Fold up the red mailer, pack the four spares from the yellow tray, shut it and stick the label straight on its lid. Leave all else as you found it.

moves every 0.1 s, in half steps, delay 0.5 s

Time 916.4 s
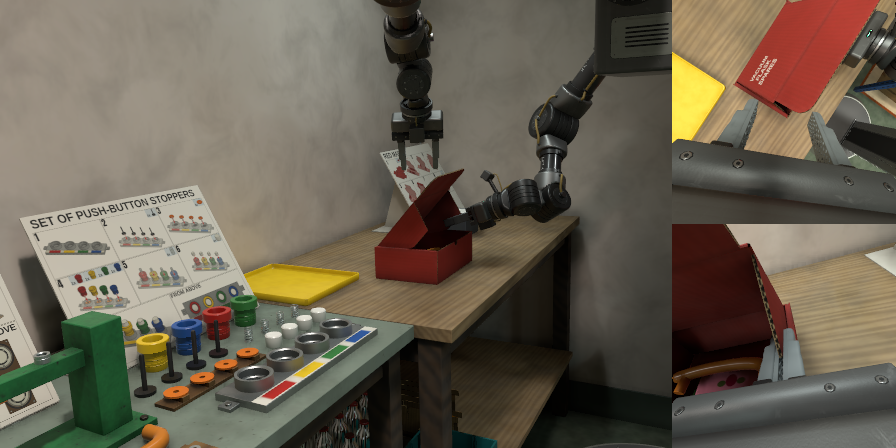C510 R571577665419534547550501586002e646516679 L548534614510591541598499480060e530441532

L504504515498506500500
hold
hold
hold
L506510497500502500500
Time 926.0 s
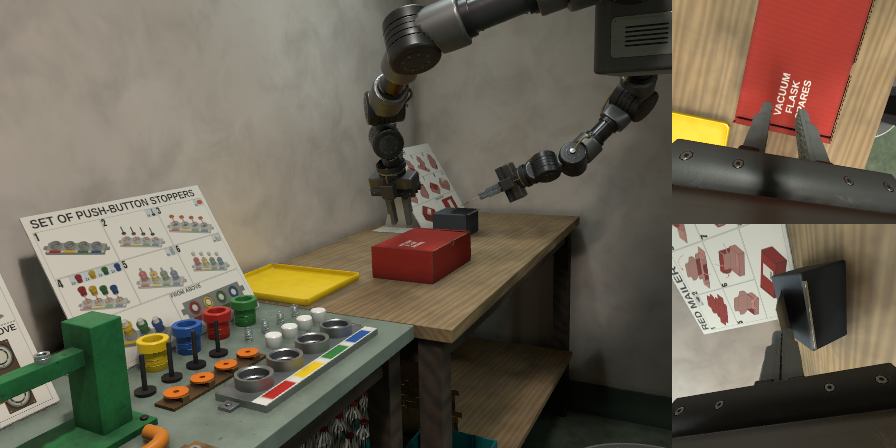C510 R610569738423543547536590478000e713503710 L539568628517594530586500450028e538468557

hold
R500500500
R499498496
R489498476
R476500453
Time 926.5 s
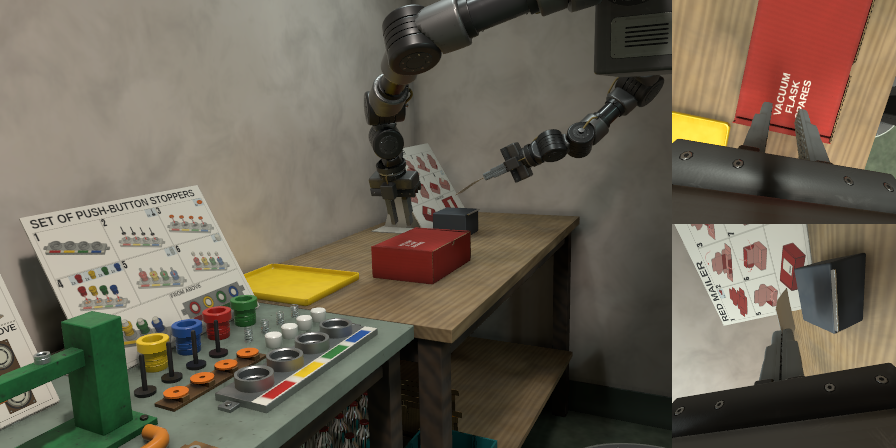C510 R613556736423543547536590478000e719492716 L539568628517594530586500450028e538468556

R461500427
R450498411
R447498403
R449500403
R448500401e447570441
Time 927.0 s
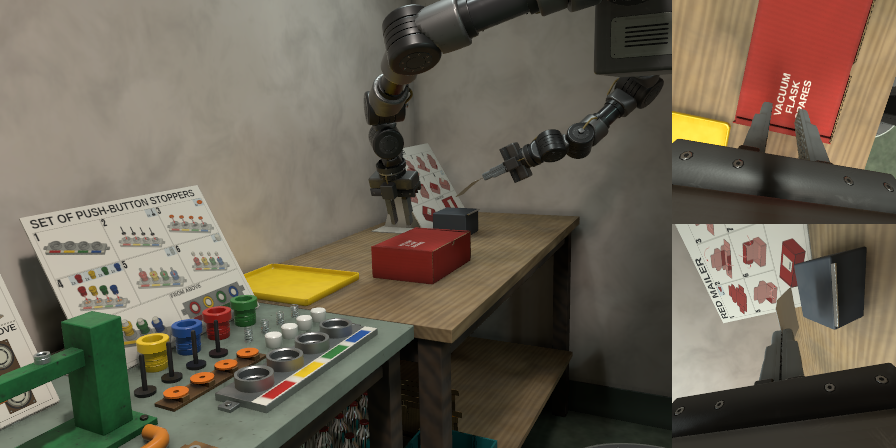C510 R611556733423542547536591478000e719493715 L539568628517594530586500450028e538468556

R448500401e442568434
R447498403e439566426
R447500403e438562418
R447498405e434556413
R447498403500502500500e433550409
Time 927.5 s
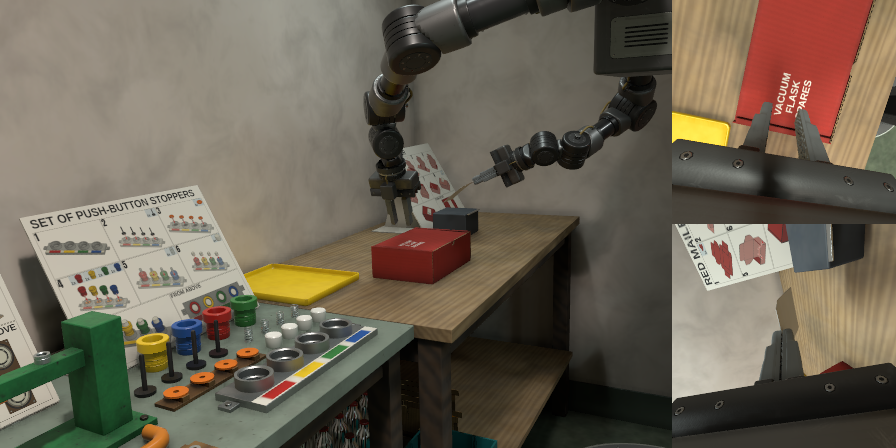C510 R598556709423543547536590478000e710509705 L538568628517594530586500450028e538468556

R448498401e433544405
R449500403e435534405
R449500403e435524405
R447498403e445520392
R447498403e452516383
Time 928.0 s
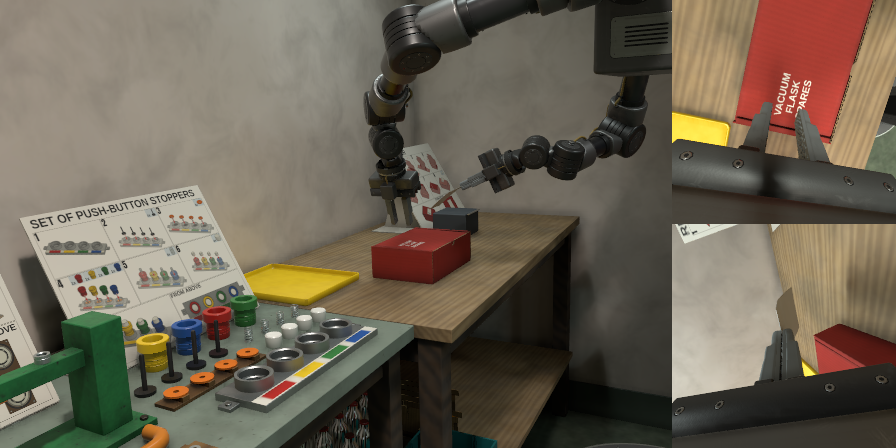C510 R584555684423543547536590478000e694526686 L538568628517594530586500450028e538468557

R450502401e451506391
R454510412e452496414
R461522425e458492430
R476536453e477494457
R491546479e492498481
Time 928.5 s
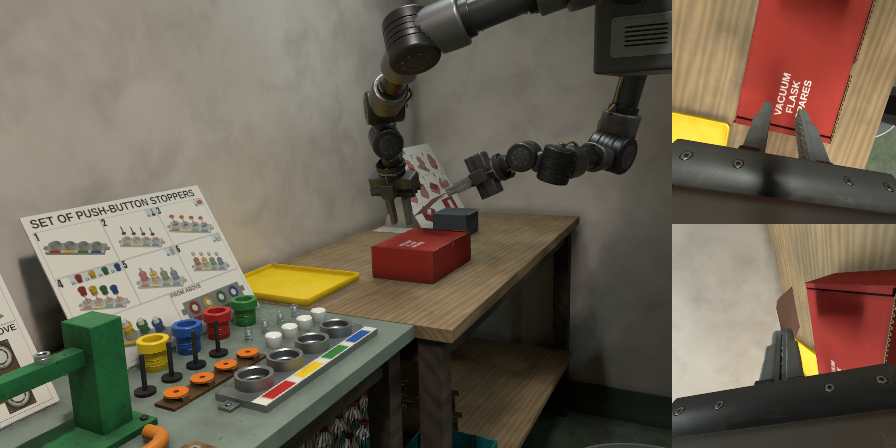C510 R570555658423543548536590478000e677534660 L538568628517594530586500450028e538468556

R500550496
R502548500 L504500502
R502546500 L508504517
R500544500500500500500 L514510534500502500500
R500544500 L523516555500504500500
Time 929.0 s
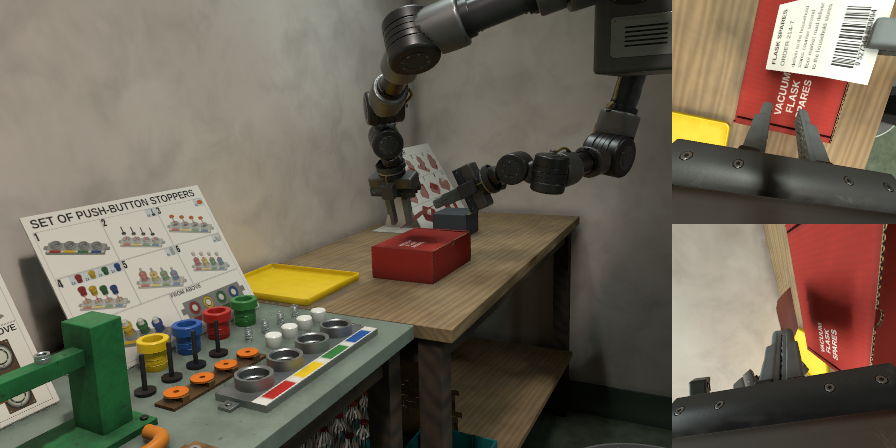C510 R560561639423542548536591478000e666534638 L538568628517594530586500450028e538468556

R500538500 L530520568500504500500
R502522500 L528526566
L524534551500502502500
L515536528
R500500500 L505536507
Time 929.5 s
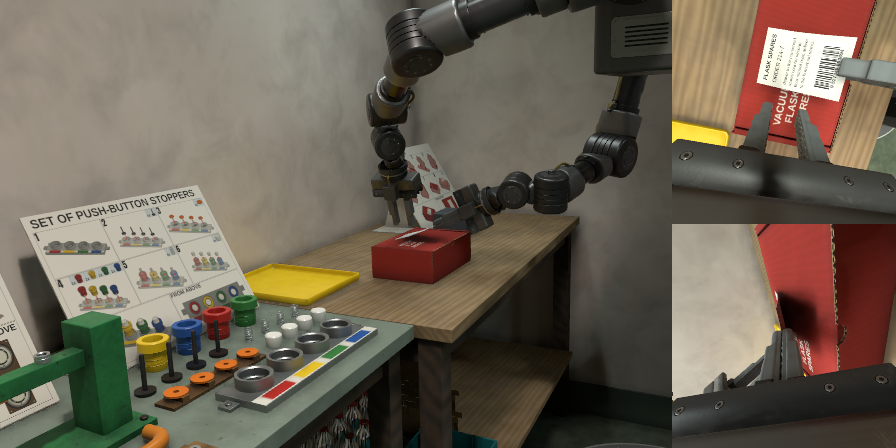C510 R560573639423542548536591478000e666534636 L541570633518594530586500449028e540469560

L498528498500500500500
L500518498
L500508500
R500496500500500500514 L500508500
hold
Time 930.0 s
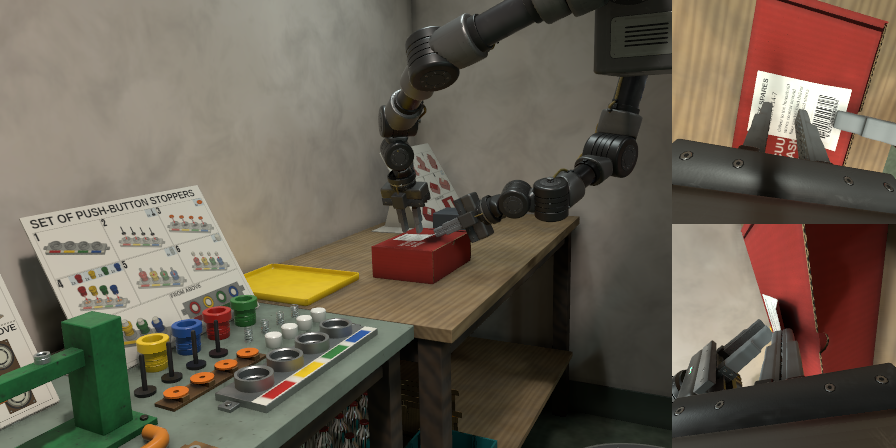C510 R560578639423542548536591478000e666534635 L546578646518594529585500447028e551476576

hold
hold
R502500498
R513500492
R528496485500500500509
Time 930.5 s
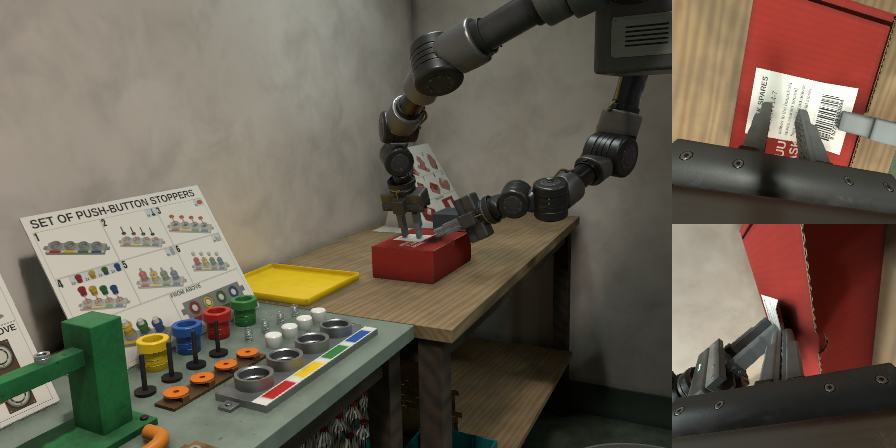C510 R560578639423543548537590477004e665534635 L546580645519594529585500447028e553479578

R539486493
R544474505500500500509
R545460524
R546450538500500500508 L502502500
R543446546 L506492497
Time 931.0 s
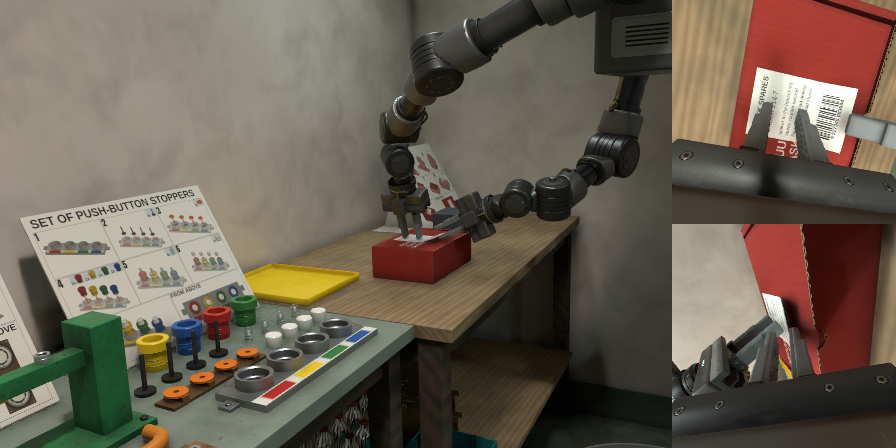C510 R561577638423543548536590478014e666534635 L546581645518594529585500447028e553479577

R543448546e551506528 L515480492
R536456537e552504504 L522478485
R529466526e543502493 L531484480
R514480514e523500493 L531496480
L524504483
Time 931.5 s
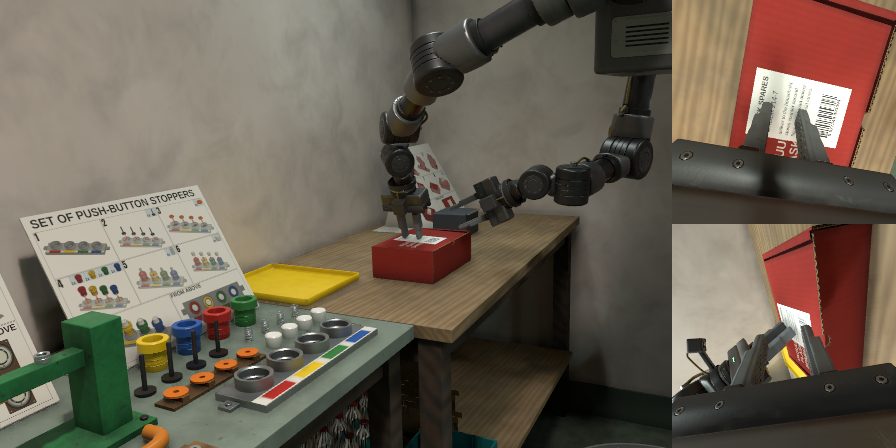C510 R574567642423543547537590478040e677536641 L547581645518594529585500447028e553479577

L517512490
L509516495
L504518499
L502514498
L500508500
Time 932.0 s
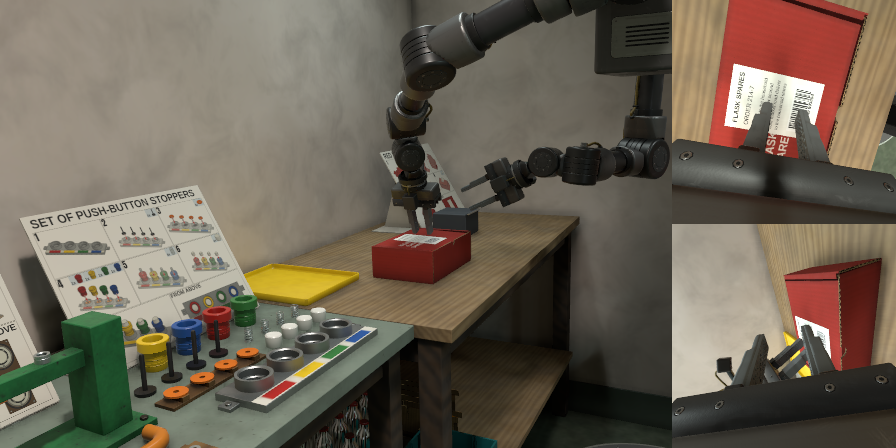C510 R581558649423543548537590478040e688537644 L553577641518594529585501447028e547476571

L500500500500500500504
L500482498
L497460494500500500511
L491442479
L487436460500500500506
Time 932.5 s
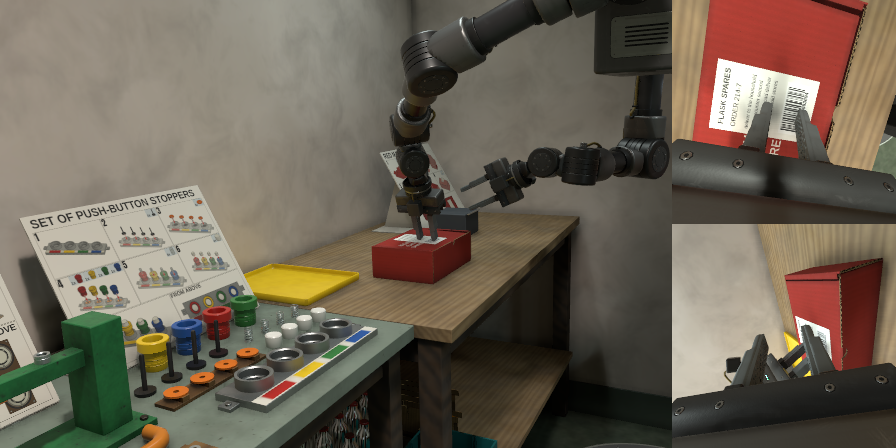C510 R581559649423543548536590478040e688537643 L555581640518594529585500447028e548479570

L480434449
L480436449
L483448456
L488462468
L494478483
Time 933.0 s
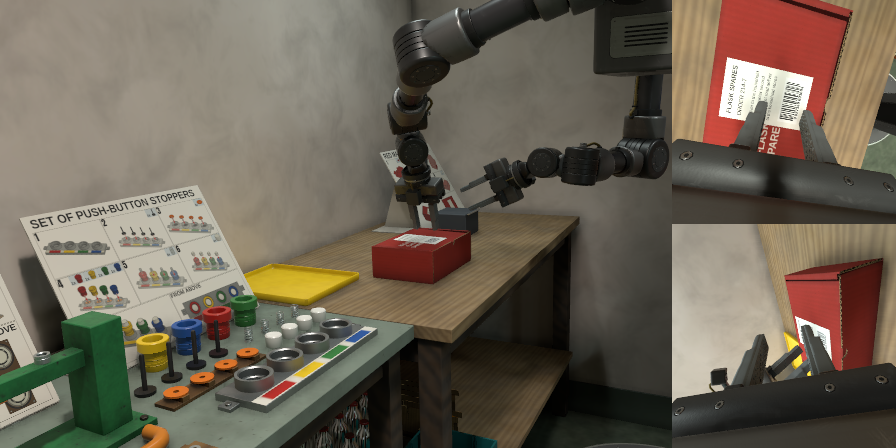C510 R581559649423543548536590478040e688537643 L554574638518594529585500447039e544474566

hold
hold
hold
hold
hold
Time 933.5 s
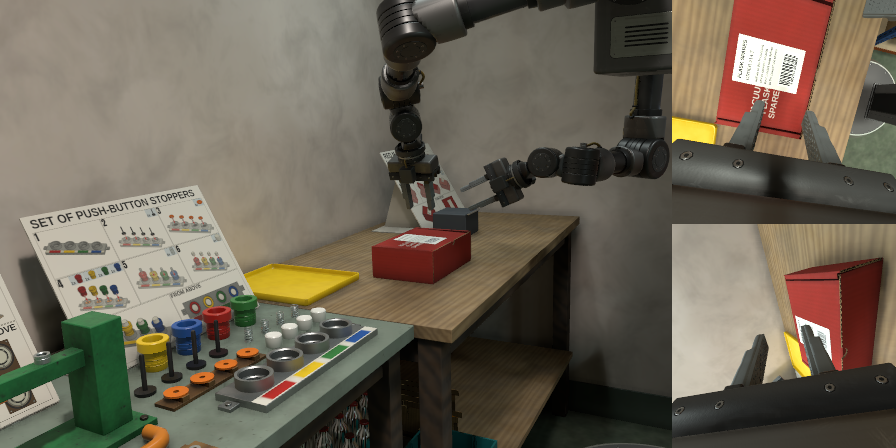C510 R581559649423543548536590478040e688537643 L550559626518594530585501447045e536463552

hold
hold
hold
hold
hold
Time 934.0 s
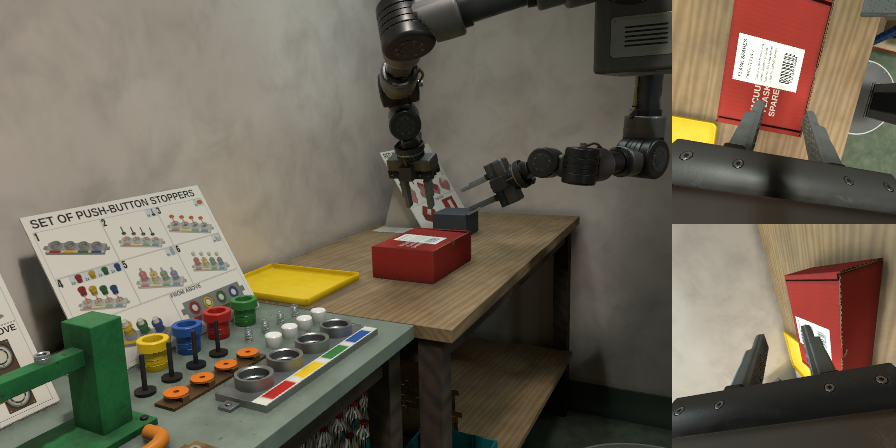C510 R581559649423543548536590478040e688537643 L549558626518594529585500447045e535462551

hold
hold
hold
hold
hold
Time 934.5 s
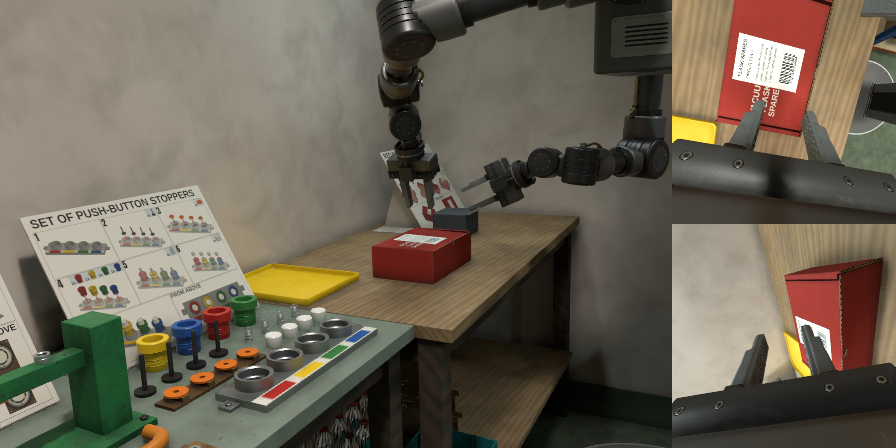C510 R581559649423543548536590478040e688537643 L550558626518594529585500447045e535462552

done
